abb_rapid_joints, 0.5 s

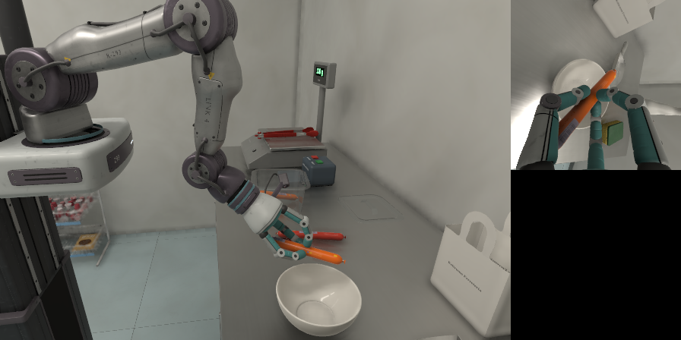R joints 21 67 124 -63 61, 484 -160 138, 74 -28 -61, -3 -92 38, 12, tips 0 -15 122, 7 4 118, -13 7 121. Torso joints 877. Camera 331 -597 471, 13 92 -37, 99 -14 0
MoveAbsJ [20.7,66.6,124.2,-63.0,60.9], vmax, fine, tool0;
g_MoveTo 11.8;
Set_thumb [0.0,-15.4,121.9];
Set_index [6.8,3.9,118.2];
Set_middle [-12.7,7.3,120.9];
Set_torso [876.6];

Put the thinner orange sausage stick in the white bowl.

MoveAbsJ [23.8,66.5,123.6,-62.0,60.6], vmax, fine, tool0;
g_MoveTo 14.0;
Set_thumb [0.0,-13.5,121.0];
Set_index [11.6,6.4,121.2];
Set_middle [-10.7,6.3,119.9];
